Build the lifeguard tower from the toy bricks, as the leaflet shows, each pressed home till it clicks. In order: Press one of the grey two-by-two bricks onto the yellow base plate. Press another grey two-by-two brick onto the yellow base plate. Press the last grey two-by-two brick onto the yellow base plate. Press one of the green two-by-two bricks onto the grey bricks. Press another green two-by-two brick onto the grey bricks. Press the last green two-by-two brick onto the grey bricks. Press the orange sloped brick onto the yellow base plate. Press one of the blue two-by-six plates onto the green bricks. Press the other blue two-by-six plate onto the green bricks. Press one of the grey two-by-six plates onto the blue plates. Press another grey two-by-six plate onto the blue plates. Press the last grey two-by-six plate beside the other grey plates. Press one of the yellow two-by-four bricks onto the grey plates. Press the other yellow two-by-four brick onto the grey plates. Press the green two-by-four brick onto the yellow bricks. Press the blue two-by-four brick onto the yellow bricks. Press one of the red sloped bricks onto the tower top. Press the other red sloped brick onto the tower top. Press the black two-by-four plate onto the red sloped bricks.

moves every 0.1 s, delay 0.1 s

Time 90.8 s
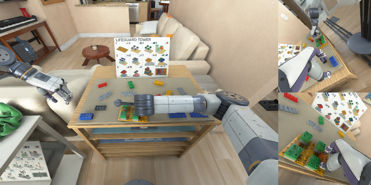C545 R504620334501600501510499599016t515526625i515568625m507545564r490542558l478541552e584580312 L412590328500600500400500500043t515482624i524424626m507424625r490460566l479460559e362560257 E500545

hold
R500504500t502511498i501490498
R500507500t503521494i503481494m500500501r500500501l501500501
R500510500t504531488i504471488r501500500
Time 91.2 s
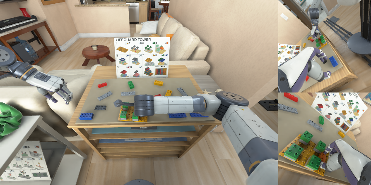C545 R504620334500600501510499599015t515526624i515568625m507545564r490542558l478541552e584580312 L412590328500600500400500500043t515482624i524424626m507424625r490460566l479460559e362560257 E500545

R500512500t504532487i505469487m500500499r500501499l500500499
R501511500
hold
R500506500t504531488m500500499r500500499
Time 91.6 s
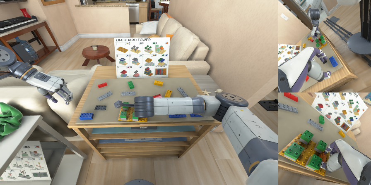C545 R503622334500600502511498599014t515527624i515567625m507545564r490543557l478541552e584581312 L412590328500600500400500500043t515482624i524424626m507424625r490460566l479460559e362560258 E500545

R500504500
R500502500
R500500500
hold
